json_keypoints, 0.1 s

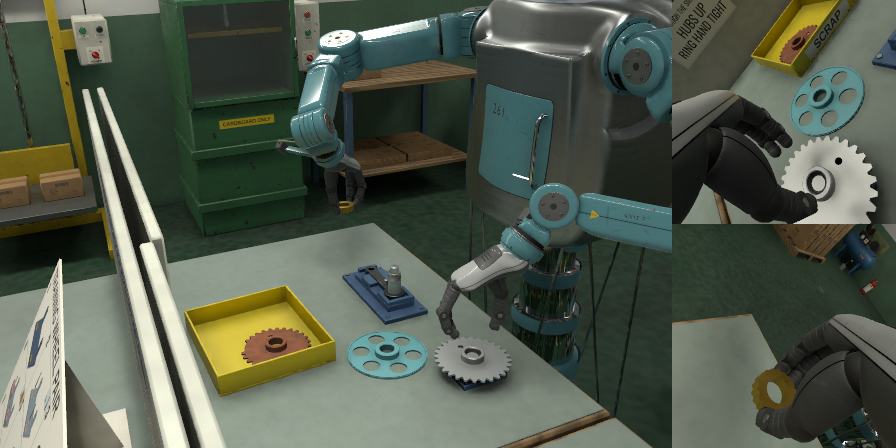R 393 -209 129, -1 0 -100, -88 -48 1, 35, tips 14 22 124, 21 73 125, 4 71 124. L 375 252 87, 0 0 -100, -97 25 0, 52, tips 15 -13 125, 21 -80 126, 4 -80 125. Base. Camera 880 951 624, -34 -85 -39, -92 39 -3
{"right": {"points": [394.0, -208.7, 248.7, 417.3, -196.0, 128.5, 369.0, -222.2, 129.0], "thumb": [14.2, 21.8, 124.2], "index": [20.6, 72.8, 125.3], "middle": [4.2, 70.7, 124.1]}, "left": {"points": [374.7, 252.3, 207.1, 339.8, 261.4, 87.1, 409.5, 243.2, 87.1], "thumb": [14.5, -13.1, 124.6], "index": [21.0, -80.1, 125.6], "middle": [3.6, -80.2, 125.3]}, "base": [0.0, 0.0, 0.000]}

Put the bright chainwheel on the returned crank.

{"right": {"points": [394.0, -208.6, 249.1, 410.8, -199.5, 129.0, 375.6, -218.6, 129.3], "thumb": [15.8, 41.6, 119.2], "index": [20.4, 59.5, 122.3], "middle": [4.6, 64.5, 122.3]}, "left": {"points": [374.6, 252.6, 202.5, 339.3, 261.8, 82.6, 409.5, 243.5, 82.5], "thumb": [14.7, -12.3, 124.6], "index": [20.9, -80.3, 125.6], "middle": [3.7, -80.6, 125.3]}, "base": [0.1, 0.0, 0.000]}
